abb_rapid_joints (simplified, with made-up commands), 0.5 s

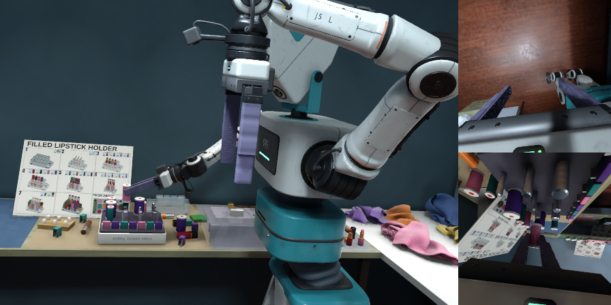R joints 65 96 -99 121 -14 -37 -72, 497 -487 935, 88 -18 -43, 21 98 0, 26. L joints 13 136 9 100 140 -101 14, 305 398 1241, 0 0 -100, 0 -100 0, 128. Torso joints 376. Base. Camera 447 1082 1390, -18 -97 -18, -98 17 9
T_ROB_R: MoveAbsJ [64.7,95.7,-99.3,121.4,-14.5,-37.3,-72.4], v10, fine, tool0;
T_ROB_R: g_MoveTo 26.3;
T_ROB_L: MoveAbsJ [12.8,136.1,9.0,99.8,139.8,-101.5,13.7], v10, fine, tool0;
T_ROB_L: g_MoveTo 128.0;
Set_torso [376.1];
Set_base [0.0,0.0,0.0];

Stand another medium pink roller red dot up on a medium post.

T_ROB_R: MoveAbsJ [62.3,91.8,-101.9,118.0,-21.6,-39.4,-65.8], v60, fine, tool0;
T_ROB_R: g_MoveTo 0.3;
T_ROB_L: MoveAbsJ [12.6,136.2,9.1,99.7,139.9,-101.4,13.7], v10, fine, tool0;
